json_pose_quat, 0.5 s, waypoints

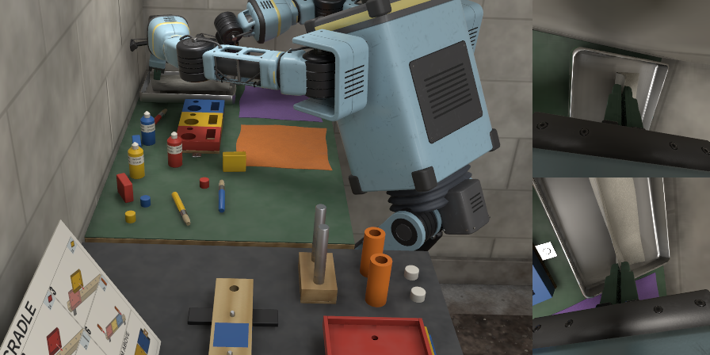R 609 72 73, 38 -23 -90, 63 -65 43, 2. L 753 217 73, 43 -19 -88, 61 -66 44, 3. Base. Camera -907 1424 898, 60 -62 -50, -70 -71 3
{"right": {"position": [0.609, 0.072, 0.073], "rotation": [0.184, 0.898, 0.376, 0.135], "gripper": 0.002}, "left": {"position": [0.753, 0.217, 0.073], "rotation": [0.174, 0.897, 0.371, 0.166], "gripper": 0.003}, "base": [0.000, 0.000, 0.000]}

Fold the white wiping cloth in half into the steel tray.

{"right": {"position": [0.598, 0.083, 0.046], "rotation": [0.161, 0.902, 0.378, 0.132], "gripper": 0.000}, "left": {"position": [0.743, 0.228, 0.046], "rotation": [0.158, 0.902, 0.375, 0.144], "gripper": 0.006}}
